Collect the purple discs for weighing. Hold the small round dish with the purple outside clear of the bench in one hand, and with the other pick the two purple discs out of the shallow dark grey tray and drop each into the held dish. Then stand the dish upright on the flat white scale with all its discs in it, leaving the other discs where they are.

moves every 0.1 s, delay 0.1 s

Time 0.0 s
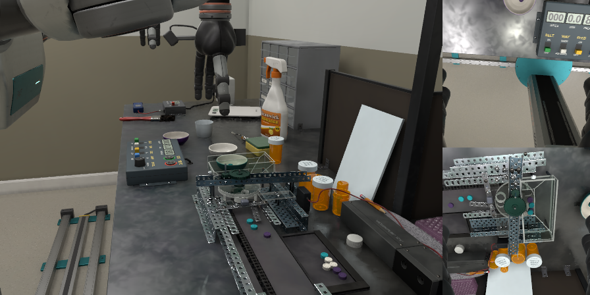C519 R494537436500600500477500597126t500425645i523574647m500574647r477574647e471491357 L444515542500600500523500403126t500576645i523426647m500426647r477426647e392470605

hold
Ri500503499r500503499
Ri500511495r500511495
Ri500517491r500517491
Ri500519489r500519489
Ri500514491r500514491
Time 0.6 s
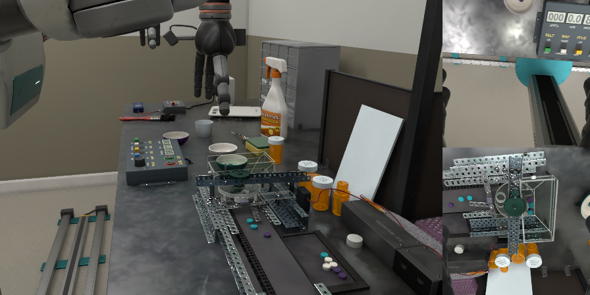C519 R494537436500600500477500597126t500425645i523588639m500574647r477588639e471491357 L444515542500600500523500403126t500576645i523426647m500426647r477426647e392470605

Ri500512491r500512491
Ri500509493r500509493
hold
Rt500501500i500504497r500504497 Lt500499500i500501500m500501500r500501500
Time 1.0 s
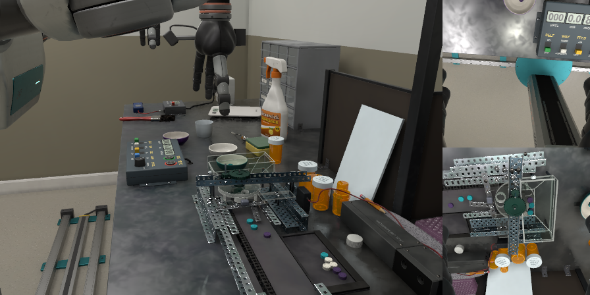C519 R494537436500600500477500597126t500424645i523601630m500574647r477601630e471491357 L444515542500600500523500403126t500576645i523426647m500426647r477426647e392470605

R504502494500496500500t500506500m500494500 L500503501500499500500t500494500i500506500m500506500r500506500
R510505484501490501500t500512500m500489500 L501507503499498500500t500488500i500512500m500512500r500512500
R514507477501486501500t500511500m500489500 L501512504499497499500t500488500i500511500m500512500r500512500
R516508473501485501500t500510499m500490499 L502516505498496499500t500490500i500511500m500511500r500511500
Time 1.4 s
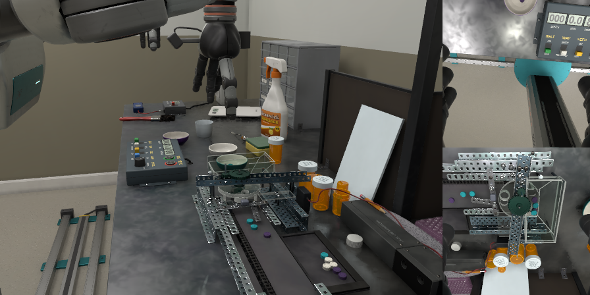C519 R498539430499600501464499593112t500434645i523603629m500564647r477603629e469493353 L444518543500600499526499403111t500566645i523437647m500437647r477437647e391472607

R516508473501484501500t500508499m500489499 L502519507498496499500t500493500i500511500m500511500r500511500
R517509473500483501500t500506500m500489500 L502522508498495499500t500494500i500511500m500511500r500511500
R517508473500484501500t500506500m500488500 L502523508498495499500t500494500i500511500m500511500r500511500
R517508473501484501500t500506500m500487497 L502523509497495499500t500493500i500511500m500511500r500511500
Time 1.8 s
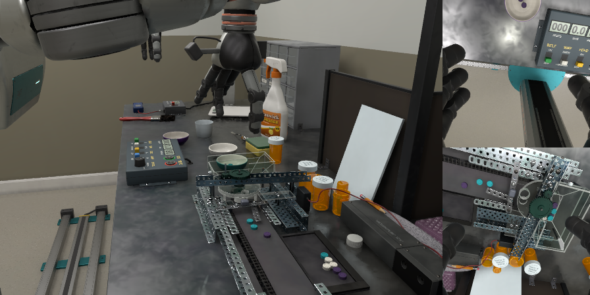C519 R505542418496600501442497582092t500442645i523603629m500551647r477603629e465496346 L445527546502600495533495406091t500558646i523449647m500449647r477449647e389478610

R516508473501483501500t500508500m500488494 L502523509498494498500t500492499i500511500m500511500r500511500
R516508473500483501500t500508500m500487488 L501522508498494498500t500491499i500511500m500511500r500511500e490510506
R517508473500484501500t500509500m500488487 L501522508497495499500t500491500i500512500m500512500r500512500e489509506
R517509472501484501500t500509497m500489490 L502523509497495499500t500490500i500512500m500512500r500512500
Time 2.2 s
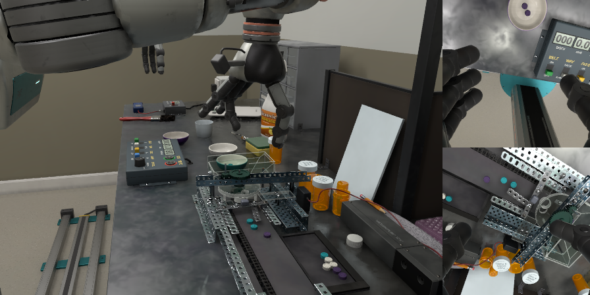C519 R513546406494600502423494564067t500449645i523603629m500534636r477603629e463499342 L446537549504600492540491409070t500550645i523462647m500462647r477462647e384483613

R517509473501484501500t500510494m500490495 L502523509498494499500t500490500i500512500m500512500r500512500
R516509473500484500500t500510490m500491498 L502523508498494498500t500490500i500513500m500513500r500513500
R516508473500483500500t500510487m500489499 L502522508498495498500t500489500i500513500m500513500r500513500
R516508473501483501500t500511489m500489500 L502522508498495499500t500488500i500506500m500506500r500506500
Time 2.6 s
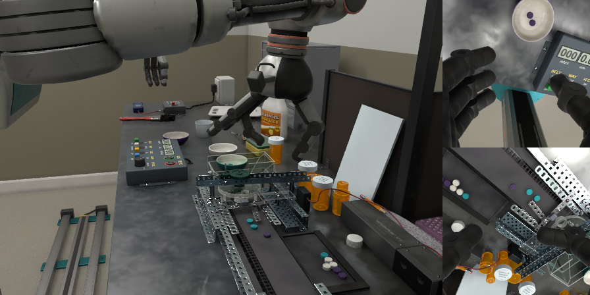C519 R520550394492600501410492543042t500462637i523603629m500522631r477603629e461501340 L447548553507599489548487413045t500539645i523476647m500477647r477477647e381489615

R517509473501484501500t500509492m500495500 L502523508498494499500t500488500i500505500m500505500r500505500
R517509473500484501500t500508497m500496500 L502524509498494498500t500487500
R517508473500483500500t500506499 L502522508497495498500t500487500
R517508473500483500500t500506501 L502521508497495499500t500495499i500504499m500504499r500504499
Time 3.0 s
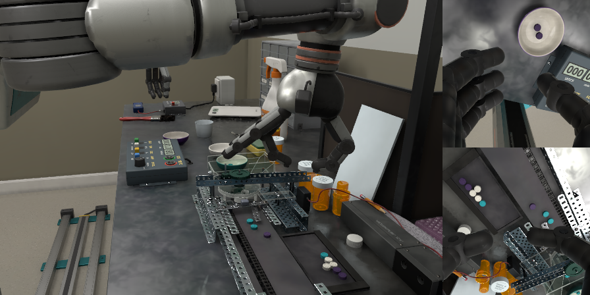C519 R527554382489599501402489518026t500472629i523603629m500516631r477603629e462502341 L448558557510598486555483418026t500526645i523481647m500481647r477481647e377494616

R516508473500484501500t500507500 L501520507498495499500t500487495i500508497m500508497r500508497
R517509474501484501500t500506500 L501518506499495499500t500498499i500501499m500501499r500501499
R516508476501485500500t500505500 L501513505499496499500t500498500i500498500m500498500r500498500
R513507478500487500500t500505500 L501510504499498499500
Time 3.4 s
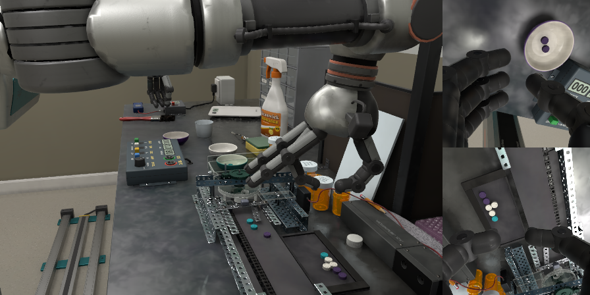C519 R535557370487599500401487494019t500479629i523603629m500515631r477603629e464503343 L448565560512598484560480423017t500519644i523484646m500485646r477485646e375497617

R508505485499491500500t500505500 L500506502
Rt500501499m500497499 L500502501t500500501i500499501m500499501r500499501
R501500500t500503497i500497502m500492496r500497502
Rt500501499i500499500m500498499r500499500
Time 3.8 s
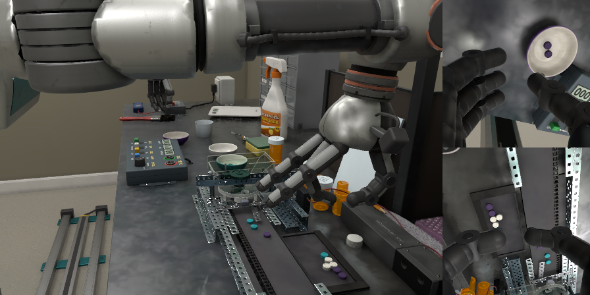C519 R537558366487599498402487486013t500482628i523602630m500513629r477602630e465503345 L448567560513598484560479423020t500520645i523482647m500482647r477482647e374498617

R500499500500500500500t500501500i500501499m500502501r500501499
Rt500501501i500502498r500502498 L501508496e505497499
L503520490
L505530486
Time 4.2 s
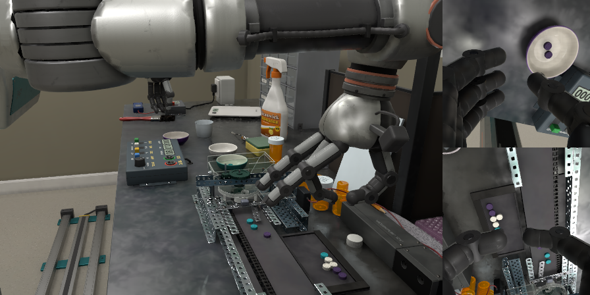C519 R537558366487599498402487486013t500483629i523602629m500514630r477602629e465503345 L449571558513598484560479423020t500520645i523482647m500482647r477482647e377498617

L507538485500499500500
L507536488
L505527492
L502515496
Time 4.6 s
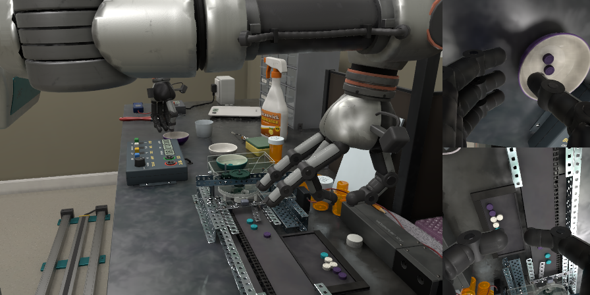C519 R537558366487599498402487486013t500483629i523602629m500514630r477602629e465503345 L452586553512598484561480423020t500520645i523482647m500482647r477482647e386502615

R500500500 L500506499
hold
hold
Lt500499500i500501500m500501500r500501500
L501502499t500495500i500506500m500506500r500506500
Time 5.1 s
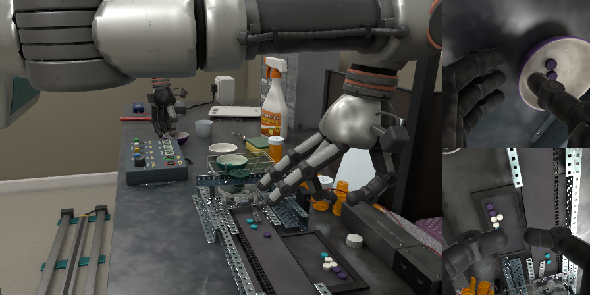C519 R537558366487599498402487486013t500483629i523602629m500514630r477602629e465503345 L452587552513598484561480423020t500520645i523482647m500482647r477482647e387502615

L501504498499500500500
L501503499t500495500i500506500m500506500r500506500
Lt500495500i500506500m500506500r500506500
Lt500495500i500506500m500506500r500506500
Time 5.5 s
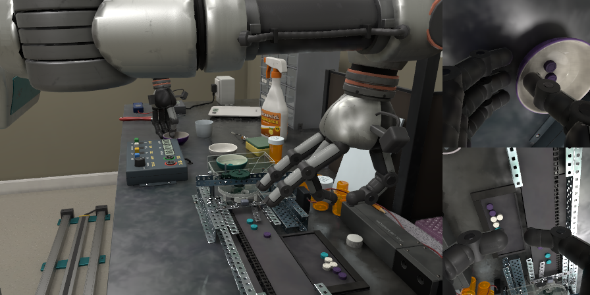C519 R537558366487599498402487486013t500483629i523602629m500514630r477602629e465503345 L452588552513598483561479424008t500515645i523489647m500489647r477489647e387503614

Lt500495500i500506500m500506500r500506500
Lt500495500i500506500m500505500r500505500
Lt500497499i500502499m500503499r500502499
Lt500492496i500503498m500506497r500503498
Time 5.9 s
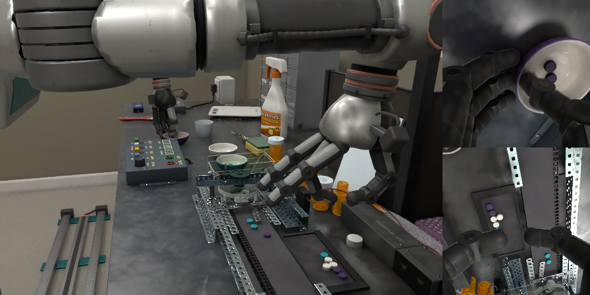C519 R537558366487599498402487486013t500483629i523602629m500514630r477602629e465503345 L452588552513598483561479424001t500511646i523495647m500492648r477495647e387503614

Lt500487493i500505496m500509495r500506496
Lt500485492i500506497m500509495r500506497
Li500505498m500511496r500506498
L500498500m500511496
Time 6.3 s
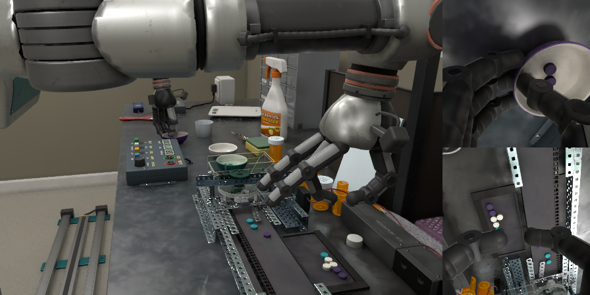C519 R537558366487599498402487486013t500483629i523602629m500514630r477602629e465503345 L452588552513598483561479424000t500508644i523498644m500492647r477497645e387503614

L500488500t500488494
L500476500m500511495r500504498e495489501
Re499497499 L500462500e494484500
L501452498e494483500
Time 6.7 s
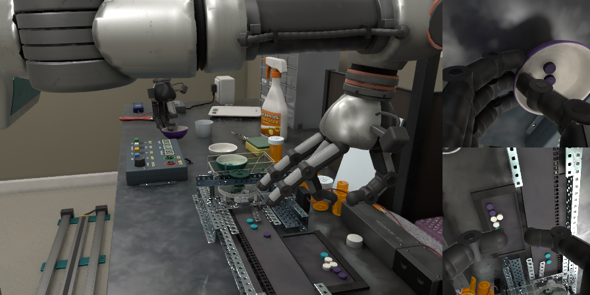C519 R537558366487599498402487486013t500483629i523602629m500514630r477602629e465503345 L452578552513598483561479424000t500508644i523498645m500493647r477498645e385499615

L504450490500501500500
L509455479
L515470465500501500500
L519485455500502500500e545483478
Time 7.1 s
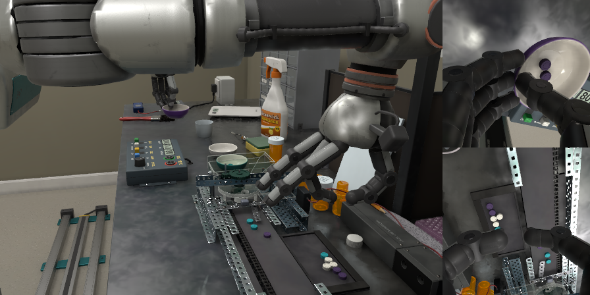C519 R537558366487599498402487486013t500483629i523602629m500514630r477602629e465502345 L456560543513598483560479423000t500508644i523498645m500493647r477498645e392491612

L521494450500502500500
L521498449500502500500
L520500449499502500500
L521500449499502500500e544494464
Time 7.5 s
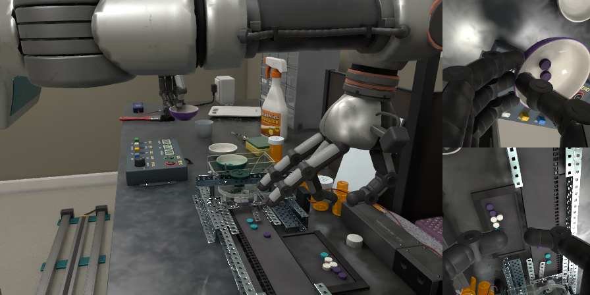C519 R537558366487599498402487486013t500483629i523602629m500514630r477602629e465502345 L465559521512598483558480421000t500508644i523498645m500493647r477498645e414487599

L521501449499502500500e541494462
L521500450500502499500
L521500450500503499500
L521500449
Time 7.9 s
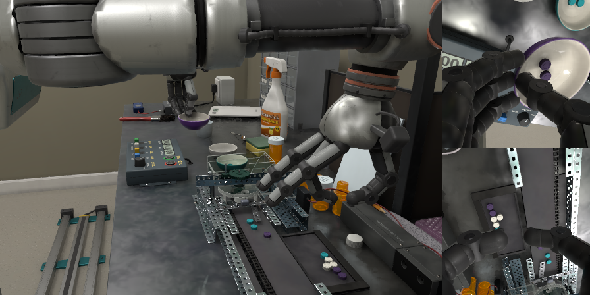C519 R537558366487599498402487486013t500483629i523602629m500514630r477602629e465502345 L475559499511598483555480419000t500508644i523498645m500493647r477498645e431485581

L521500449499502499500t500489495i500505498r500505498
R500502501500499500500 L521500450499502499500
R502510503500497500500 L521501450499502499500e522502453
R505519506500496500500 L521501450499502499500
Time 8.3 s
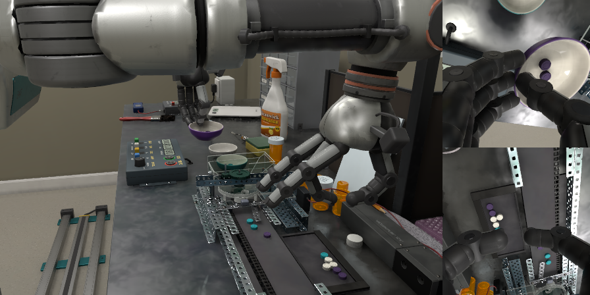C519 R537560367487599498402487484013t500483629i523602629m500514630r477602629e465503345 L484559476510598482552480417000t500508644i523498645m500493647r477498645e443487560

R506525508500495500500 L521500450500502499500
R507526509500493500500 L522500450500502499500
R507527509500493499500 L522500450499502499500
R506527509500494499500 L521500450499502499500
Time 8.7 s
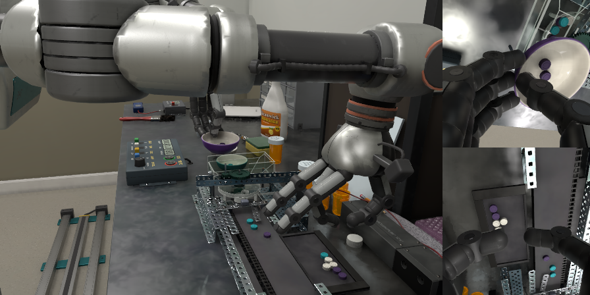C519 R540572371487599497404487475013t500483629i523602629m500514630r477602629e468508350 L494559454509598482550480415000t500508644i523498645m500493647r477498645e450490537

R506527509500494500500 L522500450500502498500
R507526509500494500500 L521500451500502498500
R506523507500494499500 L518500460
R504519506500495499500 L513500472499501499500
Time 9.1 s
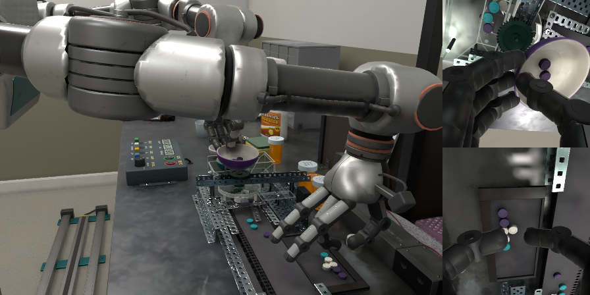C519 R543583374487599495407487466013t500483629i523602629m500514630r477602629e471513355 L502559433509598482547480414000t500508644i523498645m500493647r477498645e450496512

R502510504 L507500486
hold
R500500501
hold
